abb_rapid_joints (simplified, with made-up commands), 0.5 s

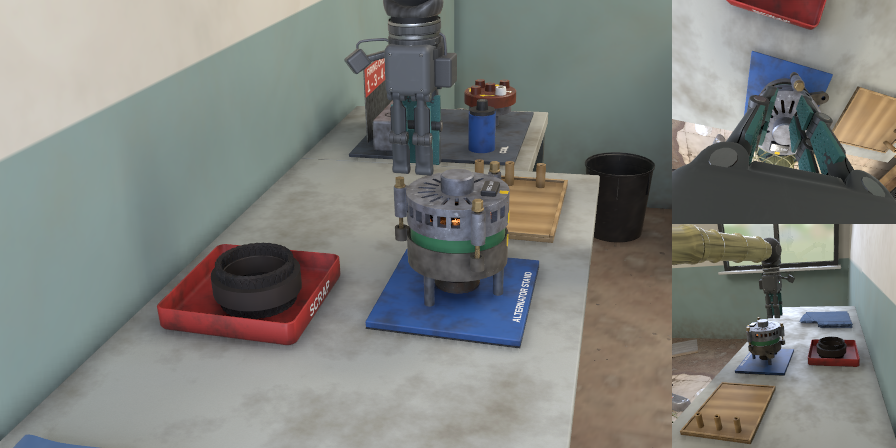R joints 124 32 64 89 118 86 71, 795 -125 972, 0 -1 -100, -37 -93 0, 28. Torso joints 431. Camera 893 836 1318, 1 -91 -41, -100 2 -6
MoveAbsJ [124.3,31.8,64.4,89.0,118.5,85.6,71.4], v10, fine, tool0;
g_MoveTo 28.0;
Set_torso [431.1];

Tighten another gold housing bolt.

MoveAbsJ [119.7,32.9,72.3,91.1,114.7,89.2,18.9], v80, fine, tool0;
